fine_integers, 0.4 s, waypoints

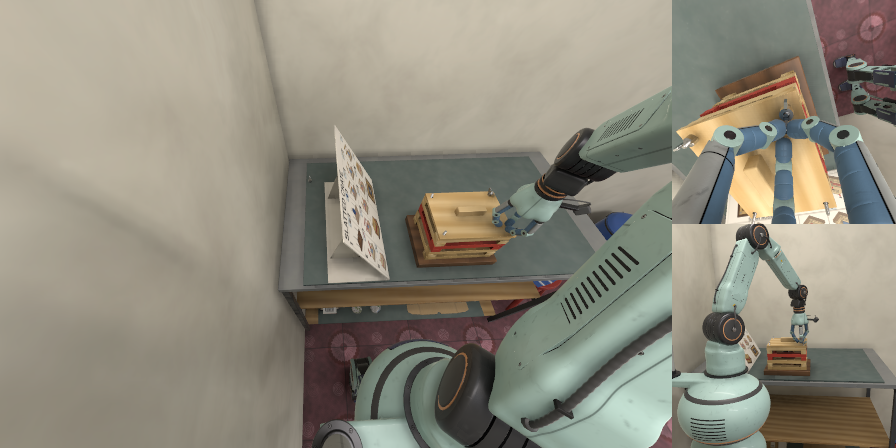R 358 -270 198, 5 -4 -100, -62 78 -7, 7, tips 0 -6 144, 8 7 143, -16 9 146. Base. Camera 38 206 737, 54 -3 -84, -5 -100 0
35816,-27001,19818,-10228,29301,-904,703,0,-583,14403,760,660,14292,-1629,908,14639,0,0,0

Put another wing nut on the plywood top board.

35865,-26947,19204,-10228,29300,-906,0,0,-70,14130,404,205,14042,-1570,937,14630,1,8,1
